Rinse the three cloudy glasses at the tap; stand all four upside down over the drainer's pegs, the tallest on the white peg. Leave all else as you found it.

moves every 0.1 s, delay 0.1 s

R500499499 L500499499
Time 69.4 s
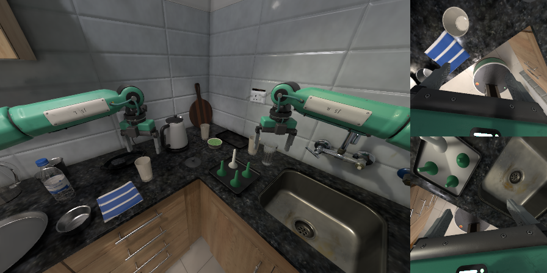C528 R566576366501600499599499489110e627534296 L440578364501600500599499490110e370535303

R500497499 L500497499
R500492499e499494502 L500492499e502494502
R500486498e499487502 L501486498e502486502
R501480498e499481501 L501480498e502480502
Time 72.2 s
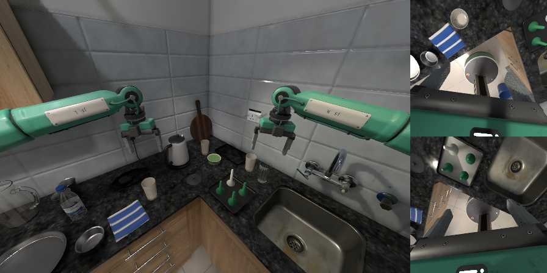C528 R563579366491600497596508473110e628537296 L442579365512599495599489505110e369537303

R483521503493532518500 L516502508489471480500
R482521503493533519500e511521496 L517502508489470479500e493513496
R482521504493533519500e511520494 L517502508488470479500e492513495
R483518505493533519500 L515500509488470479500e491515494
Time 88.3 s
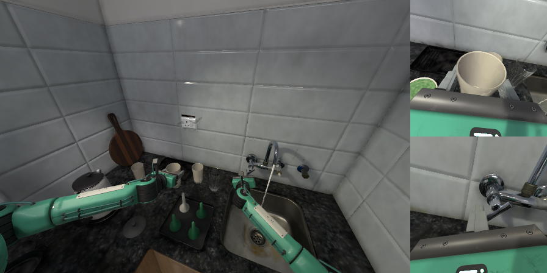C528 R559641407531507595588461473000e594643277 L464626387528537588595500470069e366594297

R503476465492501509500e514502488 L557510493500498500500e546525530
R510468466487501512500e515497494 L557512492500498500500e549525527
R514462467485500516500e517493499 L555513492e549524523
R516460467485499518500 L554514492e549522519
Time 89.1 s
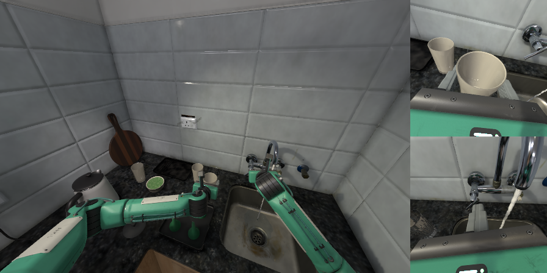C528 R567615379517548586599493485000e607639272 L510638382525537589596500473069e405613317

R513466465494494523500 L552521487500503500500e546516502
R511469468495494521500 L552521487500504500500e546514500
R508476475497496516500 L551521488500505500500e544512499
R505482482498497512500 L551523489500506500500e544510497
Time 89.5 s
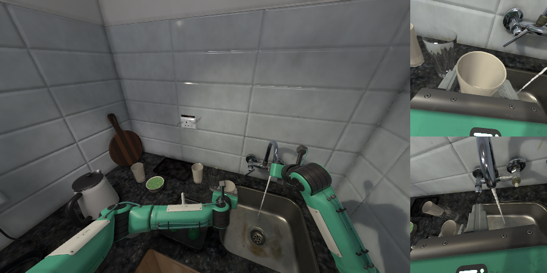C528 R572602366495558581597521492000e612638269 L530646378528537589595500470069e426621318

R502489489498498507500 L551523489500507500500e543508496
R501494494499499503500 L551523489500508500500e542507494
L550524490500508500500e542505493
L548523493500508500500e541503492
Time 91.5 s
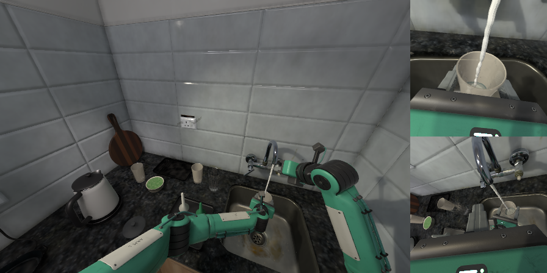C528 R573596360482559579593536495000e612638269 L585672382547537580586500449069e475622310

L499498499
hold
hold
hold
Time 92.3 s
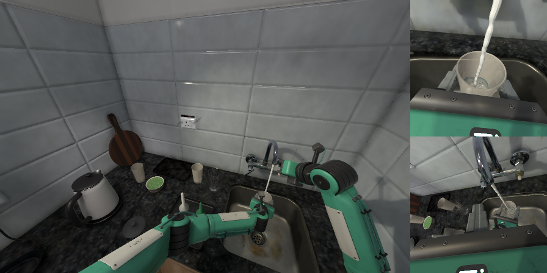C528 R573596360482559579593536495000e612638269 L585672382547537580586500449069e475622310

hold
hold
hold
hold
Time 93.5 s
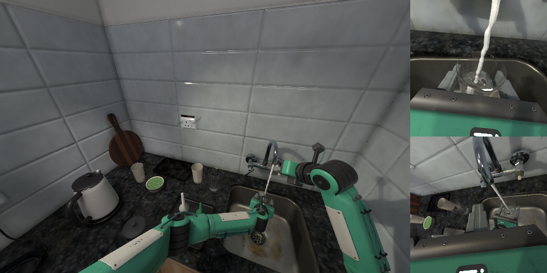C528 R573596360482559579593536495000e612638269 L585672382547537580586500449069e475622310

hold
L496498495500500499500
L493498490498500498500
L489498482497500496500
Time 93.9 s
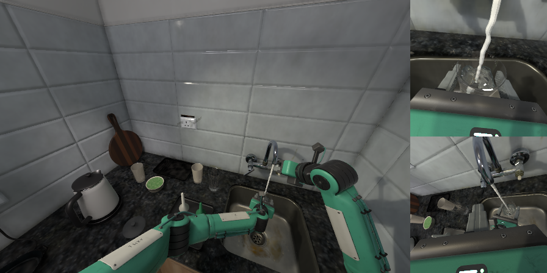C528 R573596360482559579593536495000e612638269 L585672382548537580586500449069e474622310

L487496476495500494500
L487495473492500491500e474511501
L489494472490500488500e475511499
L494492476488499485500e480512496
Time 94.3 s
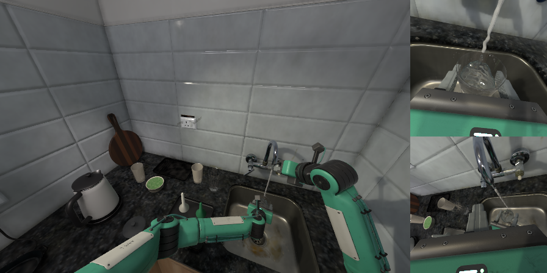C528 R573596360482559579593536495000e612638269 L580672373551540576585488450069e464627310

L499490480486498483500e486512493
L503488484485498481500e491511492
L505487486485498480500
L505486488484498480500
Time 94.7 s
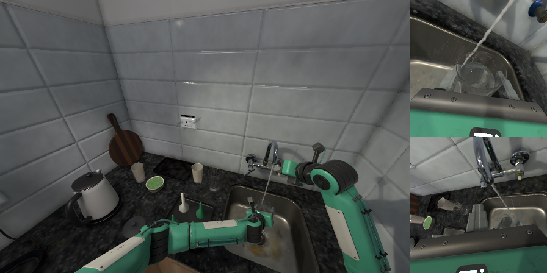C528 R573596360482559579593536495000e612638269 L579669365558541571581462456069e457632308

L505486488484498480500
L506486487484498480500e497512488
L506486487484498480500e499512487
L505485488484498480500e500512485
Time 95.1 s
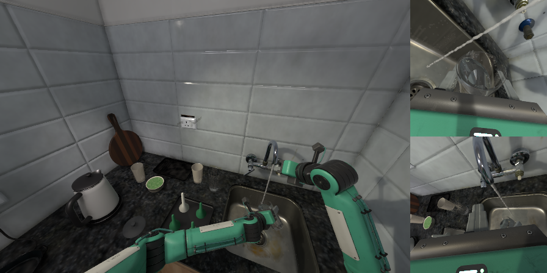C528 R573596360482559579593536495000e612638269 L582664359568538562564428474069e455638302

L504485488484498480500e500513483
L501483488485499481500e498512485
R498499498500500501500 L497481489485499482500e493510488
R496502496502499502500 L489477491486500483500
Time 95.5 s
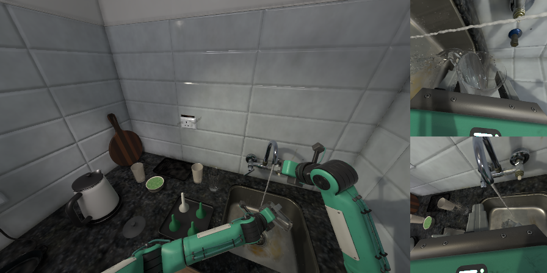C528 R573596360482559579593536495000e612638269 L585658354577530556540408495069e454643296

R494506492504498504540 L483474491487502484500
R491512484507495508540 L476471492488504485500
R488517476509492510540 L472469493489504486500
R487521468510488511540 L470467494489504486500
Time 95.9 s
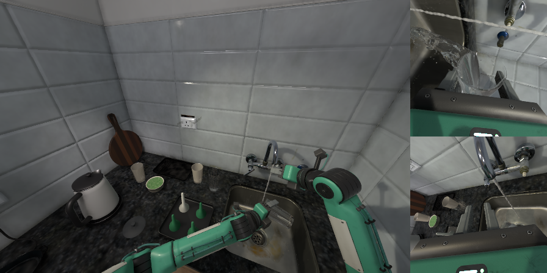C528 R571599357475553581591542501034e611643261 L578648351584522549517402514069e445645294

R487522463509485510540e494521431 L469467494490504486500
R490522459507482506529e501511433 L469468494490505487500
R492519460505481502500 L471470494490505488500
R495515465503482500500 L475474496492504490500
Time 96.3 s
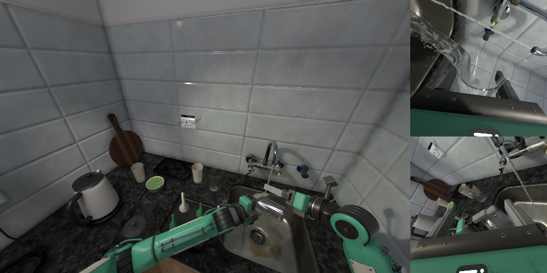C528 R567609342451538579581553525102e610652233 L566634349591511541499404528069e429643297

R497512472501485498500 L480480497494502492500
R499507480500489497500 L486486498495502494500
R499503487500492498500 L492491498497501496500
R499501493 L496495499
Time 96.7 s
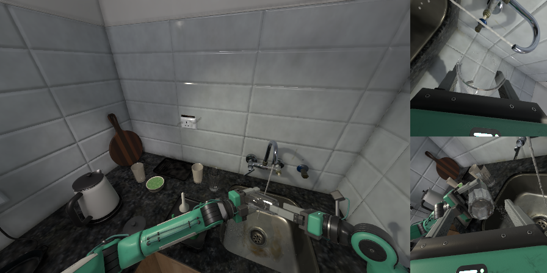C528 R566614329436536567574551544102e616648218 L557625347593504536489408539069e419640299

hold
hold
hold
hold
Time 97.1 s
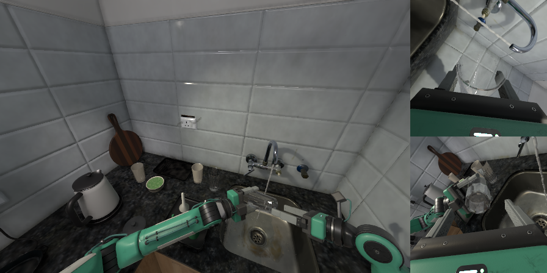C528 R566615328434537565573550546102e617647217 L556624347593503536488409539069e419640299

hold
hold
R497500501500500499500
R494502504
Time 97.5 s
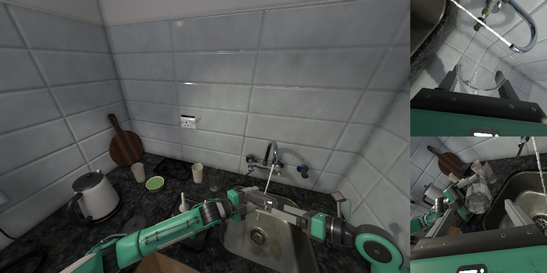C528 R566615328434537565573550546102e617647217 L557625347593503536488409539069e419640299

R491504508
R487506511500501500500
R484508515500502499500
R483509516
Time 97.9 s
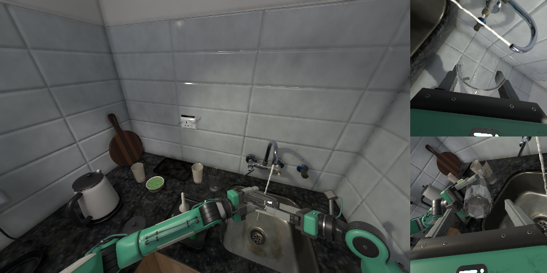C528 R563617331434537565574550546102e616649220 L557625347593503536488409539069e419640299

R486507514500501500500
R489505510500501500460
R493503505500501500460
R497501502500500499460
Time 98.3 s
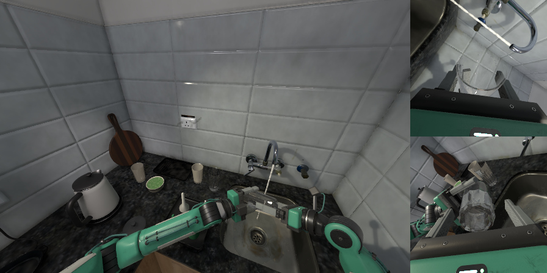C528 R558620337435538566575549544102e612651226 L557625347593503536488409539069e419640298

R498500500500500499467
L499497498
hold
hold
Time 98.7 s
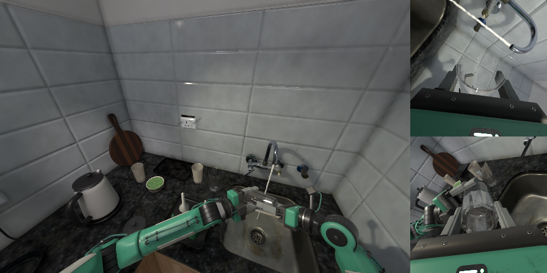C528 R556621338436538567575549544062e611651227 L556625347593503536488409539069e419640298

L499497498499501499500
hold
hold
R500500499
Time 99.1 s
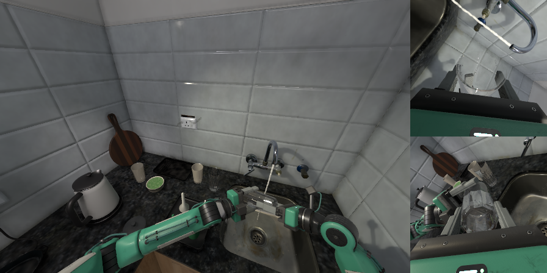C528 R556621339436538567575549544062e611651227 L556625347593503536488409539069e419639299

L499499499500500500500
L499499499
hold
hold
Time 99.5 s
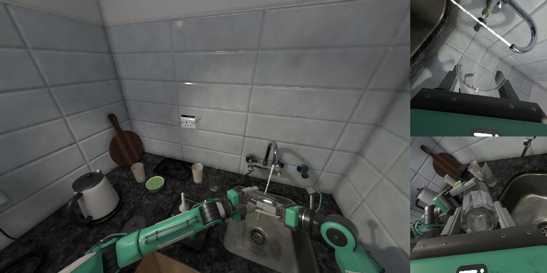C528 R556621339436538567575549544062e611651227 L557625347593503536488409539069e419639299

hold
hold
hold
hold
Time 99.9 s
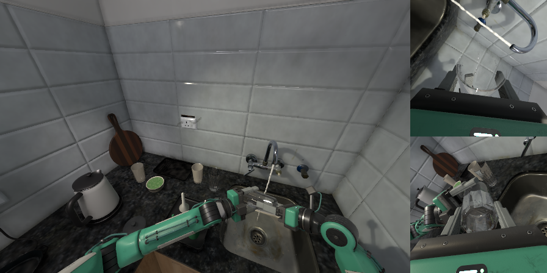C528 R556621339436538567575549544062e611651227 L557625347593503536488409539069e419639299

L499498499500500500540
L499499499500500500540
L499500499500500500528
hold
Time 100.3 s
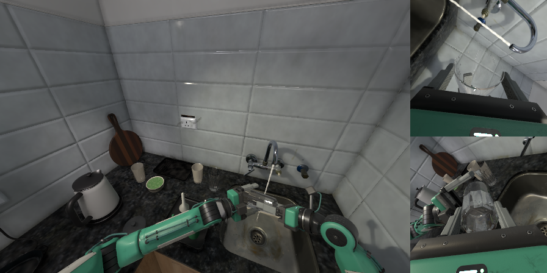C528 R556621339436539567575549544062e611651227 L557624347593503536488409539103e419639299

hold
L497499498
L494498496
R501497497 L485498493
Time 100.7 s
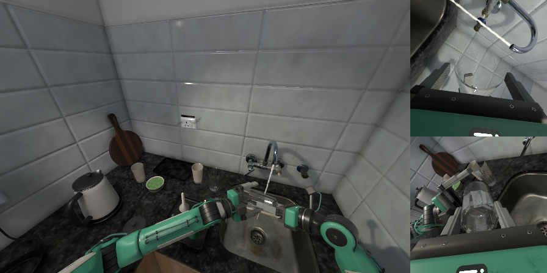C528 R556621339436539567575549544062e611651227 L556625347593503536488409539110e419639299

R505495493 L475498490
R508491487501499501500 L463498491501500502500
R509487483502498501500 L453498495502500506500
R499487487506495503500 L446497503503500511500
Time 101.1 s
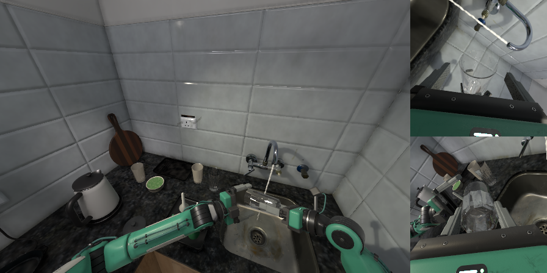C528 R558620337436538567575549544062e613650224 L549624344593503536488409539110e409638296

R483489496509490505500 L442497512505500515500e441444518
R467492507511486506500 L440498519506499519500e442431520
R456494514512484505500 L438498523506499521500
R454495516509483502500e483507540 L438499524506499522500
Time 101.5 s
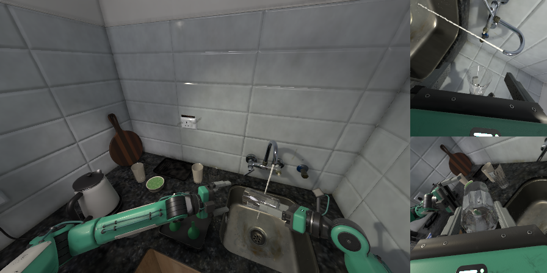C528 R555615334427528562567548557062e612651225 L525624347591518537505406534110e384617301

R457495514506482498500 L438500524506498522500
R462494512502482493500 L439503525506497523500
R467494511499482488500 L440505526507496523500
R473494510495483483500 L441507528507495523500e482466490
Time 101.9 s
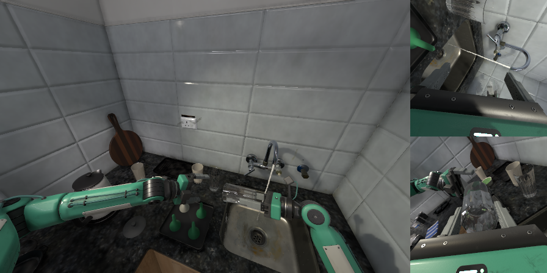C528 R535613341412523541547540579062e608651243 L495624359578546543539411525110e367589301

R477493509492483479500 L441511529506494523500e487474491
R479492508491484477500 L441513530506493524500e491482493
R480492507491484477500 L441514530506492524500e495490495
R481495507493485476500 L441514530507491524500e496494496
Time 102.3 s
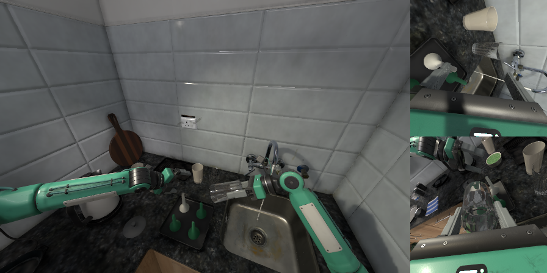C528 R523611345416552514537536586062e610637273 L469629371554565554565427522110e360577296

R481497508495485476500 L441513530508491524500e498496498
R479499509498485476500 L442513530509492523500e499499499
R478502510501486476500e481450548 L442513530509492523500e500502500
R477506511504486475500e485442544 L441513530510492523500e501504501
